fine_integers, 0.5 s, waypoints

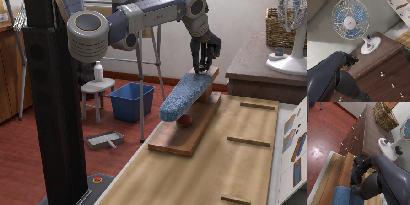R 461 -24 147, 1 -1 -100, 24 97 -1, 32, tips 15 23 125, 23 70 125, 6 71 126, -10 41 60, -22 40 55. L 323 357 243, 34 0 -94, -94 0 -34, 96, tips 15 12 123, 21 -106 124, 4 -106 125, -13 -107 122, -28 -104 102. Base. Camera 705 -1077 477, -33 86 -39, 93 36 -1
46133,-2432,14651,3748,31103,-209,3236,1512,2293,12461,2349,7002,12510,578,7055,12552,-957,4106,6044,-2199,3981,5489,32310,35679,24278,-20279,20338,-3516,9600,1504,1199,12308,2110,-10567,12423,401,-10620,12530,-1255,-10690,12154,-2815,-10437,10222,0,0,0

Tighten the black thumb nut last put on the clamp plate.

46131,-2305,14694,-12702,28711,-59,3232,1467,2289,12464,2348,7009,12508,577,7001,12548,-954,4090,6429,-2167,3977,5831,32316,35689,24273,-20276,20333,-3518,9600,1501,1198,12309,2112,-10567,12423,401,-10620,12530,-1257,-10690,12154,-2816,-10436,10223,2,-1,2
